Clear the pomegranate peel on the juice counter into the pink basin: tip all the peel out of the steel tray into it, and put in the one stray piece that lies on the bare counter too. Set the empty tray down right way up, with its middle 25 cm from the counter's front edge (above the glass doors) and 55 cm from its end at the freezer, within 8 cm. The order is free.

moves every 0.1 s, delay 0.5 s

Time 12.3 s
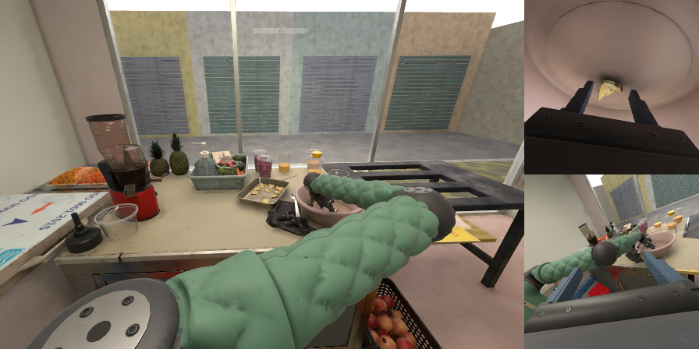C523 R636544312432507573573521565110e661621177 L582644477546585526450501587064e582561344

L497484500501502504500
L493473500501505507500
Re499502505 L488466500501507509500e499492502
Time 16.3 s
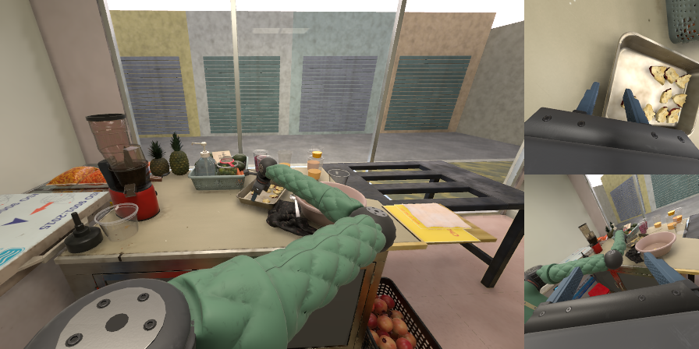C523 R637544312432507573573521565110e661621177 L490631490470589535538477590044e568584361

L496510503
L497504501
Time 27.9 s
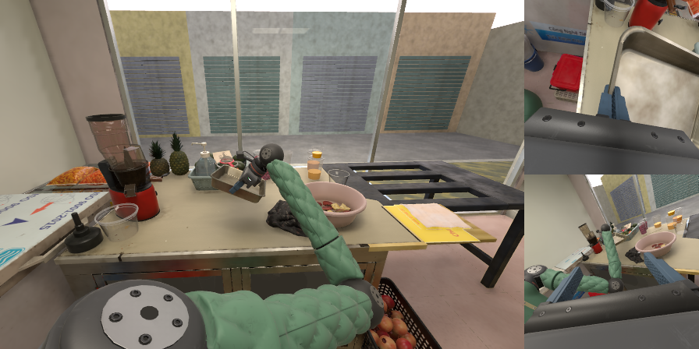C523 R637544312432507573573521565110e661621177 L467595433430571509509497600003e560629344

L471542497508497489500
L472543498506498493500e483520499
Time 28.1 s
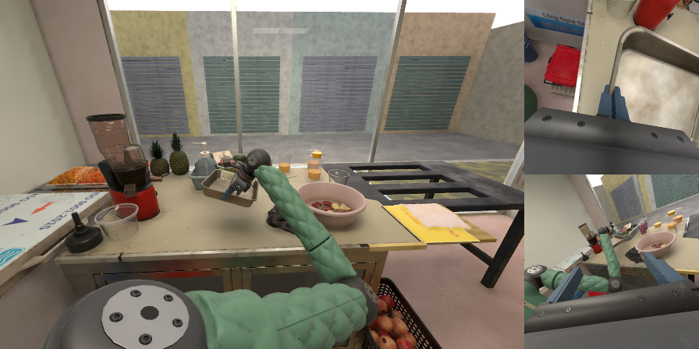C523 R637544312432507573573521565110e662621177 L459603432436576511507492599003e558630346

L476541498504498496500e480528494
L485536499e487525488
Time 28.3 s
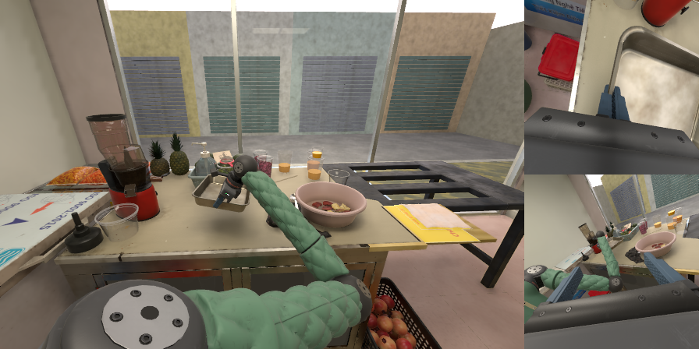C523 R637544312432507573573521565110e662621177 L451611431443581512503487599003e556631349

L494529499502500500500e495517485
L500520499e500511486
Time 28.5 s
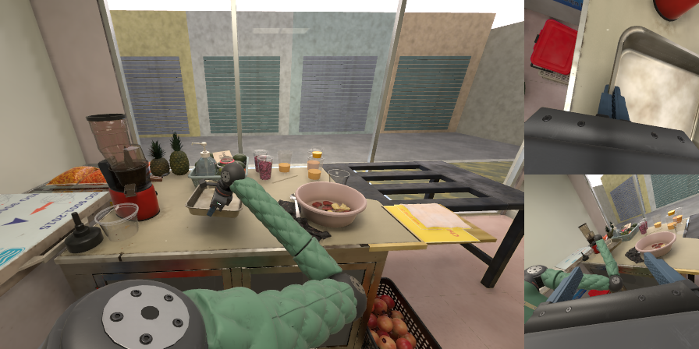C523 R637544312432507573573521565110e662621177 L444620431451586515499482598003e554632350

L500510499
hold
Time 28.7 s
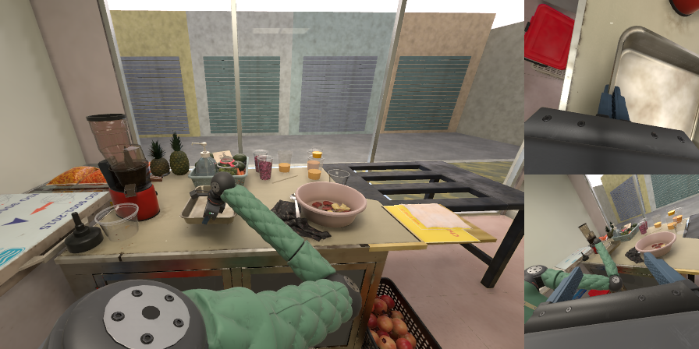C523 R637544312432507573573521565110e662621177 L439630431456588518496478598003e550635351

hold
hold
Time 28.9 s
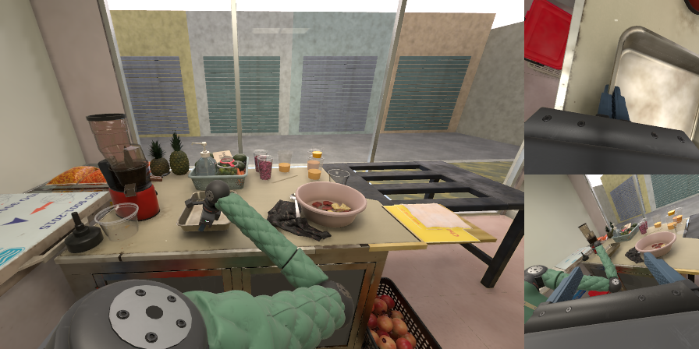C523 R637544312432507573573521565110e662621177 L435638430457588518494478597003e547641350

hold
hold
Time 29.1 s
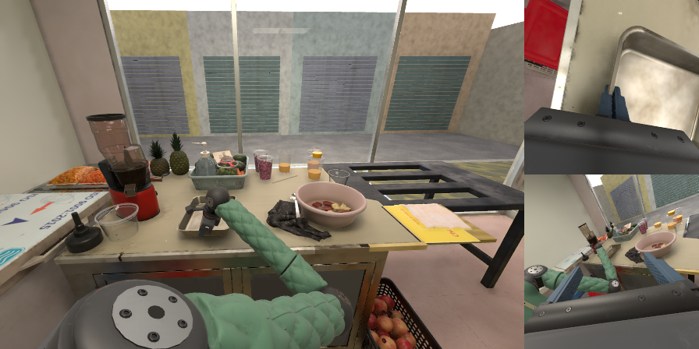C523 R637544312432507573573521565110e662621177 L435644430457588518495478597003e546644347

hold
hold
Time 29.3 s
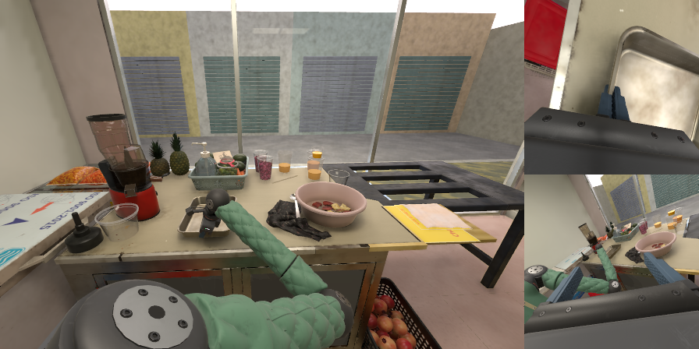C523 R637544312432507573573521565110e662621177 L435644430457588518495478597003e546644347

L499498500501500501531
L499499500500500500500
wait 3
L501495498
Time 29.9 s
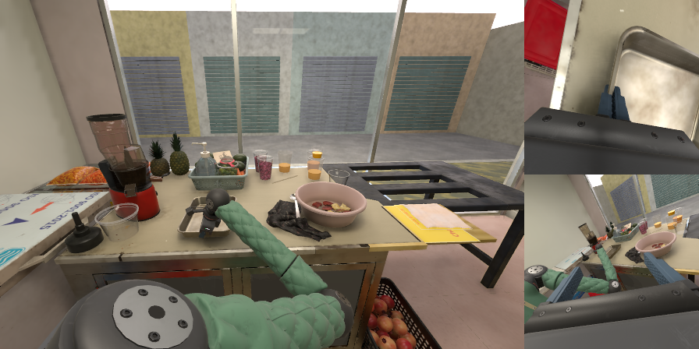C523 R637544312432507573573521565110e662622177 L435644430457588518495478597003e546644347

L504490497
L509481494
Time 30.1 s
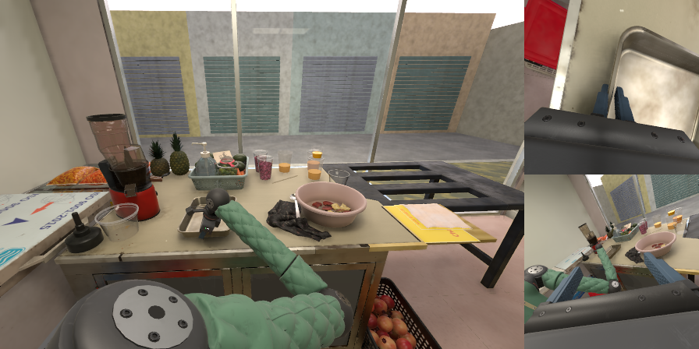C523 R637544312432507573573521565110e662622177 L435644430457589517495478597023e546644347

L513472492
L518463487
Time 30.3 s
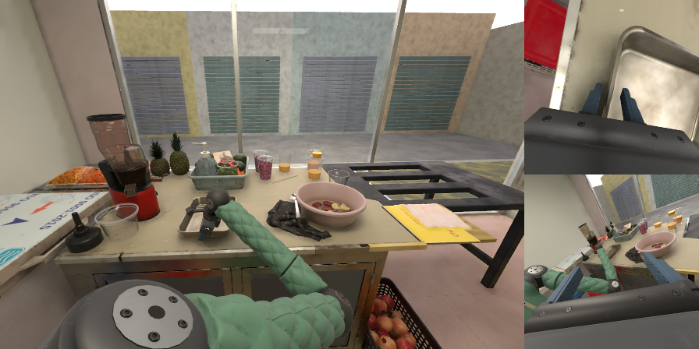C523 R637544312432507573573521565110e662621177 L435644430457588518495478597034e546644347

L521457482500500499540
L521459479500500499540
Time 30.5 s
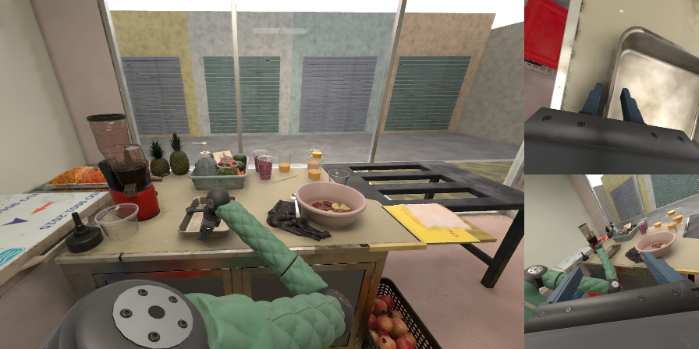C523 R637544312432507573573521565110e662621177 L435643430457588518495478597034e546644347

L518466477500500500540
L514474479500500500521
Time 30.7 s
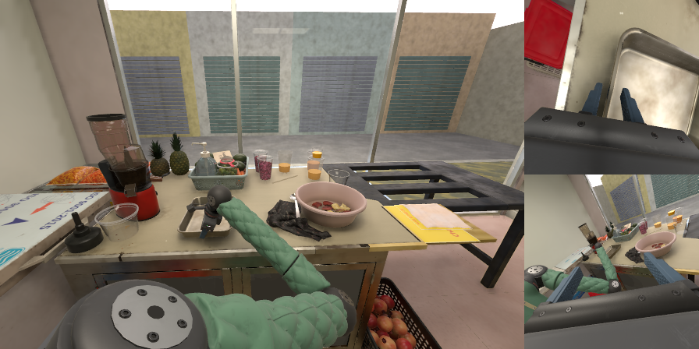C523 R637544312432507573573521565110e662621177 L438639429457588518495478597034e548642347

L508483484
L504491491
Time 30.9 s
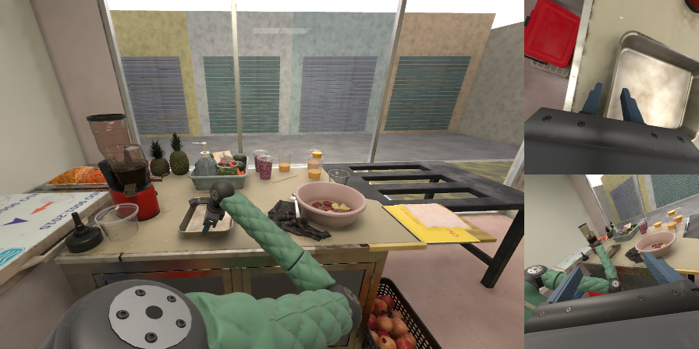C523 R637544312432507573573521565110e662621177 L442631426457588518495478597034e551639347

hold
hold
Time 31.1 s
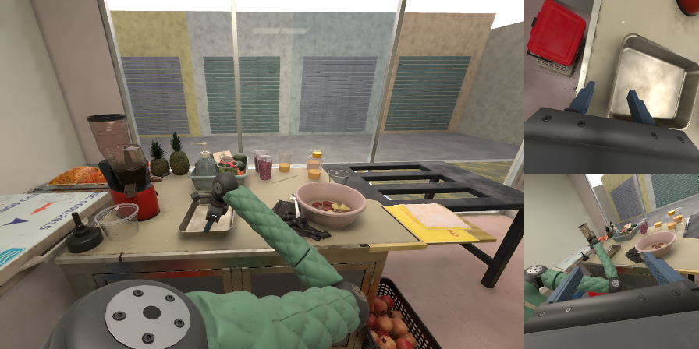C523 R637544312432507573573521565110e662621177 L446623422457589518495477597069e555635346

hold
hold
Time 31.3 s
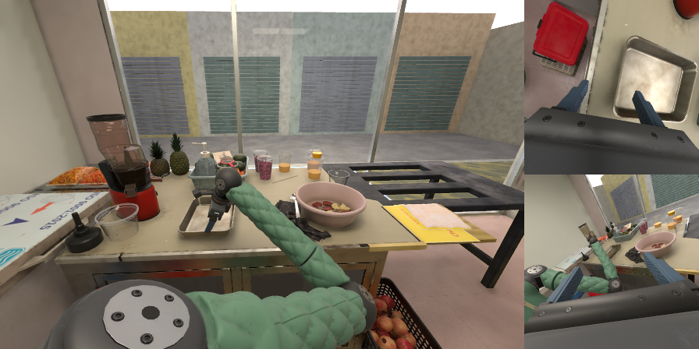C522 R637544312432507573573521565110e662621177 L449618418457588519495477597080e558633344

L498499500
L497500500
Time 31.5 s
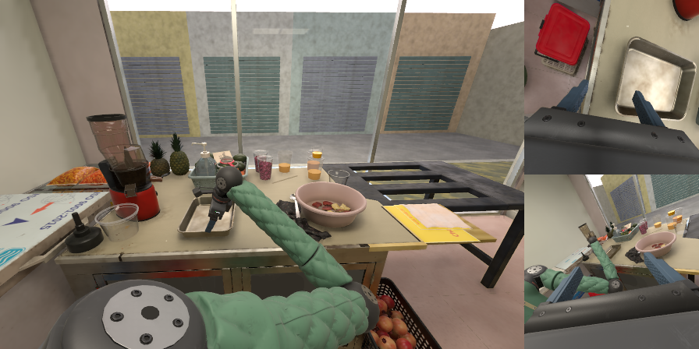C523 R637544312432507573573521565110e662621177 L450617416457588519495477597080e559632344

hold
hold
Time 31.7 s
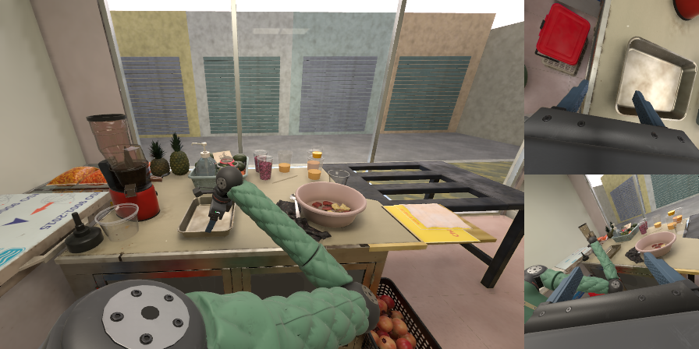C523 R637544312432507573573521565110e662621177 L450617416457589518495477597080e559632343

L499499500
hold
hold
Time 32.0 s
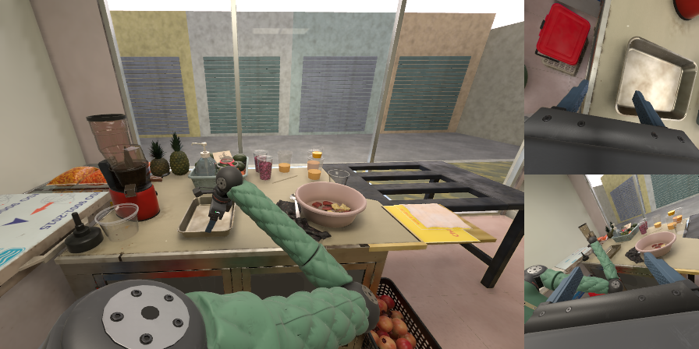C523 R637544312432507573573521565110e662621177 L450617416457589518495477597080e559632344

hold
hold
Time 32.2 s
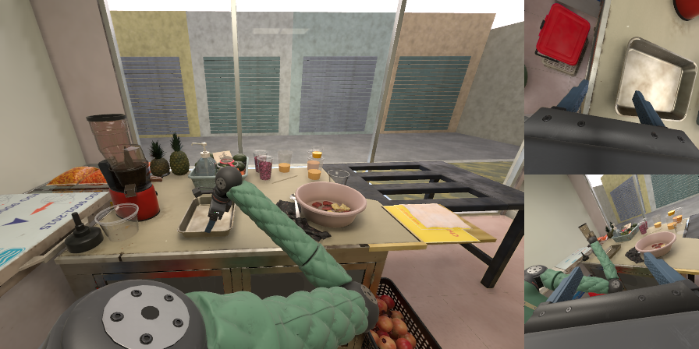C523 R637544312432507573573521565110e662621177 L449617416457589518495477597080e559632344

hold
hold
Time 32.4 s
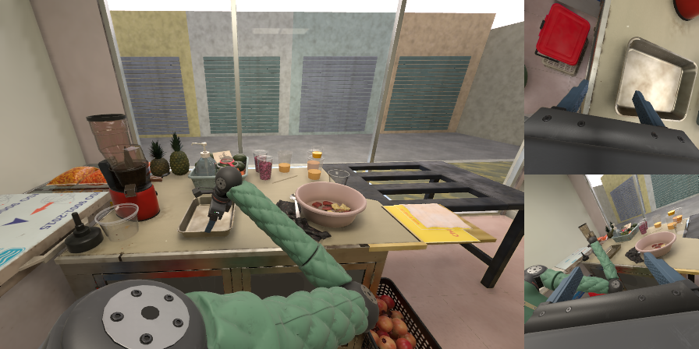C523 R637544312432507573573521565110e662621177 L449617416457589518495477597080e559632344

hold
hold
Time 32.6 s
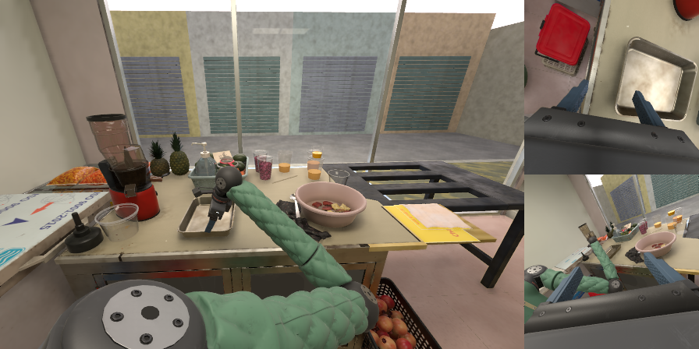C523 R637544312432507573573521565110e662621177 L449617416457589518495477597080e559632344

hold
hold
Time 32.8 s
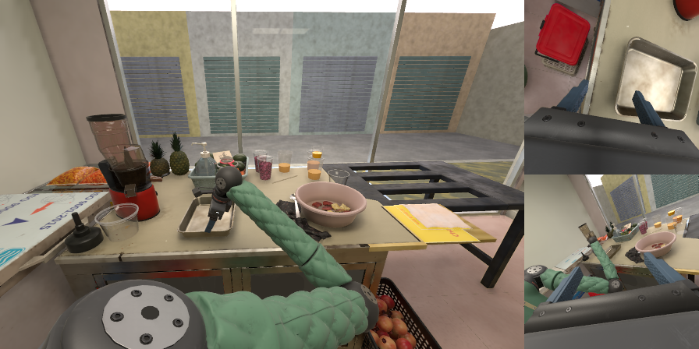C523 R637544312432507573573521565110e662621177 L449617416457589518495477597080e559632344

done
